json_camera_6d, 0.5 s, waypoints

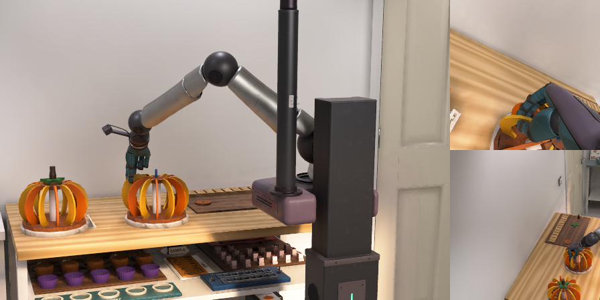R -309 92 2417, -12 97 19, -9 -20 98, 3, tips 14 38 124, 24 55 126, 6 56 126, -10 41 61, -22 40 55. Base. Camera 637, 0 -99 -17
{"arm": {"position": [-0.309, 0.092, 2.417], "rotation": [-0.989, -0.097, -0.113, -0.092, -0.201, 0.975], "gripper": 0.003, "thumb": [0.014, 0.038, 0.124], "index": [0.024, 0.055, 0.126], "middle": [0.006, 0.056, 0.126], "ring": [-0.010, 0.041, 0.061], "little": [-0.022, 0.040, 0.055]}, "base": [0.000, 0.000, 0.000]}

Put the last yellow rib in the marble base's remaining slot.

{"arm": {"position": [-0.302, 0.093, 2.419], "rotation": [-0.980, -0.156, -0.121, -0.089, -0.201, 0.976], "gripper": 0.000, "thumb": [0.014, 0.043, 0.123], "index": [0.023, 0.053, 0.125], "middle": [0.007, 0.053, 0.125], "ring": [-0.010, 0.041, 0.062], "little": [-0.021, 0.040, 0.055]}, "base": [0.000, 0.000, 0.000]}
